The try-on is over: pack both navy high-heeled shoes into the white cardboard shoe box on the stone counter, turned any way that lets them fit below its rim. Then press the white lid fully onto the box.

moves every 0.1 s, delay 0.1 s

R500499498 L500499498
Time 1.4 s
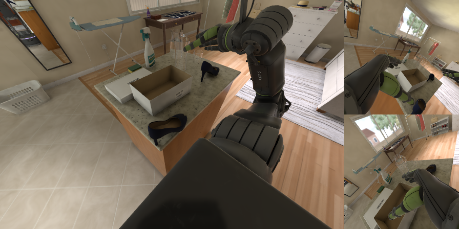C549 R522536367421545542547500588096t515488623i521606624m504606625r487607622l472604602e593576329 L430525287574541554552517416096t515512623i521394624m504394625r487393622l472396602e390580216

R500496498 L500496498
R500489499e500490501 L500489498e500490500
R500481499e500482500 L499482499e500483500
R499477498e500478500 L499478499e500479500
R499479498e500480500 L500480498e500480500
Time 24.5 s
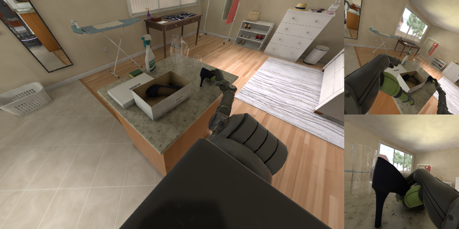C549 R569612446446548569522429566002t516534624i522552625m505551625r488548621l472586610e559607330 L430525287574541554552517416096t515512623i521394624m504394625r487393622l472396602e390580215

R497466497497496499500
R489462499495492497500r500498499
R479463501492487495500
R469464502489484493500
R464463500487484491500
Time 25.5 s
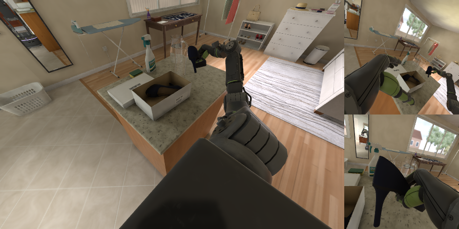C549 R538579439447584516471465589001t516534624i522552625m505551625r488548621l472586610e572582343 L430525287574541554552517416096t515512623i521394624m504394625r487393622l472396602e390580215

R461472471485493483500
R460476469485494483500
R459480468485495483500
R457483467485496482500t502529487m499494497r501496498
R454487466486497480500
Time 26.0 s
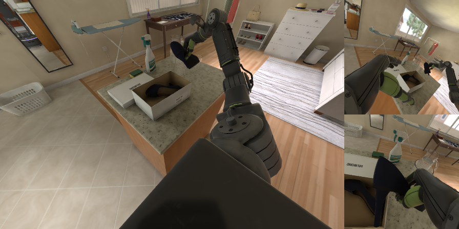C549 R515570420481597482456508590001t516535624i522552625m504551625r488548621l472586610e564567351 L430525287574541554552517416096t515512623i521394624m504394625r487393622l472396602e390580215

R451492465488499479500
R450497465490500479500e458485511
R452504464493502478500e468483507
R457511464498504478500e474485505
R462519465503505478500e476490503
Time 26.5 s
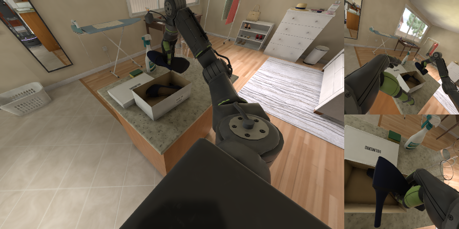C549 R492573401519593469470535589001t516535624i522552625m503551625r488549621l472586610e545558357 L430525287574541554552517416096t515512623i521394624m504394625r487393622l472396602e391580215

R468522466506506478500e478488502
R475525467509508479500e481483502
R481527468512509481500e483479501 Le501501501
R485528469514510482500e479475500 Le501502501
R491522475511508486500e477479499
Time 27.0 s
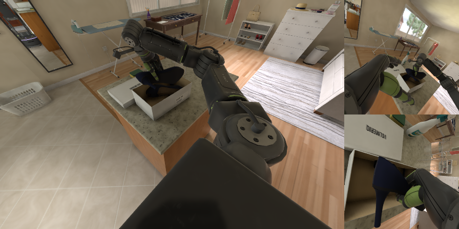C549 R481587386546586480494525597001t516535624i522552625m503551625r488549621l472586610e535549358 L430525287574541554552517416096t515512623i521394624m504394625r487393622l472396602e391580215

R497510487506504493500e486489499
Re496495499
R501499499
hold
hold
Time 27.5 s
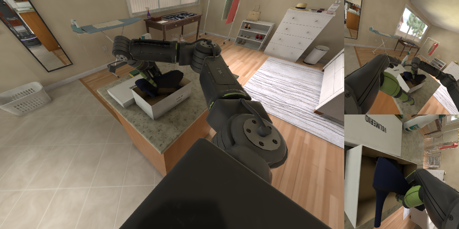C549 R481589383550585482499521598001t516535624i522552625m503551625r488549621l472587610e533545358 L430524287574541554552517416096t515512623i521394624m504394625r487393622l472396602e391579216

R500499499500500499500
R500500499
R499512498500499500500e497499500
R499527498e498499500
R500533497501498501500e499501500
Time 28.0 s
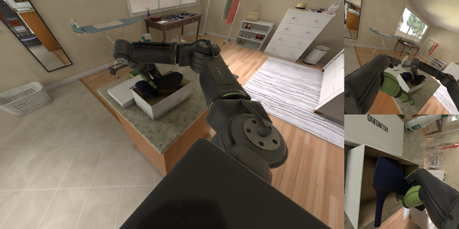C549 R481598383551584483498521598001t516535624i522552625m503551625r488549621l472587610e532545358 L430525287574541554552517416096t515512623i521394624m504394625r487393622l472396602e391580216

R500533496e498505500
R500529495e498509500
R499525494
R500523494
R500521496
